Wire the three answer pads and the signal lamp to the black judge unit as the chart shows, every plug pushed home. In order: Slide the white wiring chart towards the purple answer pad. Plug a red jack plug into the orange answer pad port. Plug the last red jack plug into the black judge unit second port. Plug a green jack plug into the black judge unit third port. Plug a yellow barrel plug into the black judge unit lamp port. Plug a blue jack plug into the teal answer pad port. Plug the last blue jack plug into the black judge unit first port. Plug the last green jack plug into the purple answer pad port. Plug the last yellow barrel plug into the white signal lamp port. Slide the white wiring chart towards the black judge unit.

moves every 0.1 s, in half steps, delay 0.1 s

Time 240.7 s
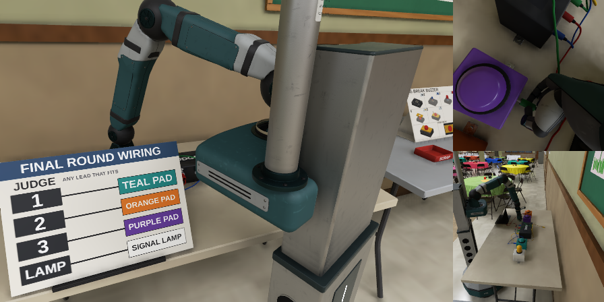C525 R405638456433574493573567516001t514535605i519557608m506545563e456502435

R500500502
hold
hold
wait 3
R496498504
R494498503
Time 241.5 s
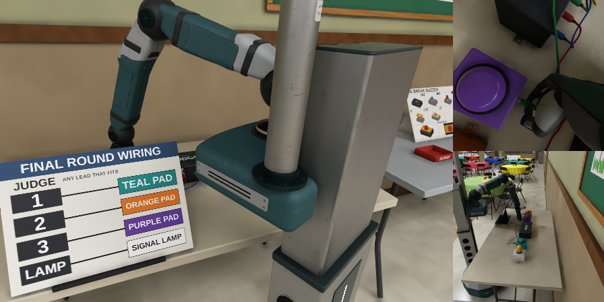C525 R405639456433574493572567516001t514535605i519557608m506545563e456502435

R491498507
R491498511
R488498515
R488498517
R488498521
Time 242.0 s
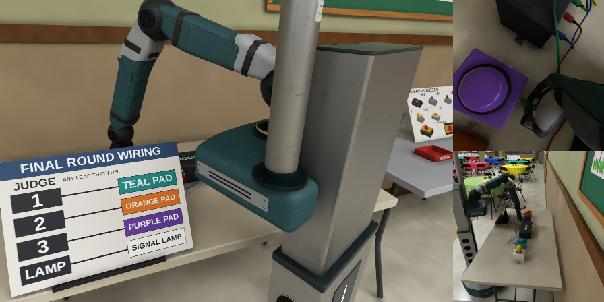C525 R404638457433574493573567516000t514536605i519557608m506545563e456502435

R488498519
R490498517
R490498517
hold
hold
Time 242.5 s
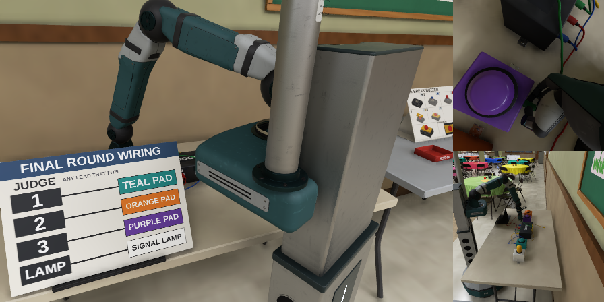C525 R403638459434574493573567516000t514536605i519557608m506545563e456503436

hold
R493498505500498500500t504510496i502490495
R496498500t501500500i500499500
R496498498t500498501i500502500
R498496498t500496500i499503499
R502488496500498500500t500493501i499507499m500499503
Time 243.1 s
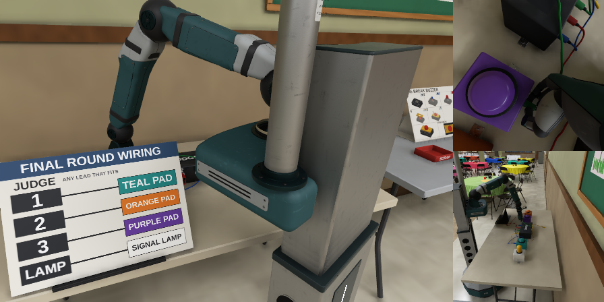C525 R403638459433574493573567516002t513535605i518559609m506545563e456503436

R509478493t502492501i499507498m500499506
R513464487500498500500t503497501i499506499
R514456483500498500500t504500500i500501500m500500506
R512454481500498500500m500500506
R510460481500496500500i500498500m500499505
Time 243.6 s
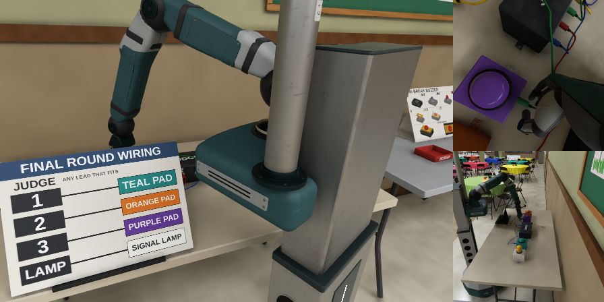C525 R405631457433574492572567517013t516528606i517568608m506544569e459496434

R505474489
R502490496
hold
hold
hold
